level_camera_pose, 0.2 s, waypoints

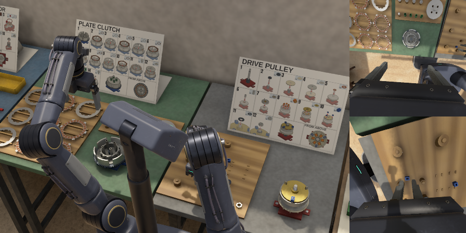R 6 1372 1089, 0 100 0, 50 0 87, 21. L -374 1076 1198, 0 100 0, 93 0 -37, 110. Base. Camera 1432, -4 70 72, 100 6 0
R502843522500600500550500587021 L407769550500600500593500463110 B500500500

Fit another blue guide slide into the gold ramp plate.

R501848522500600500549500587021
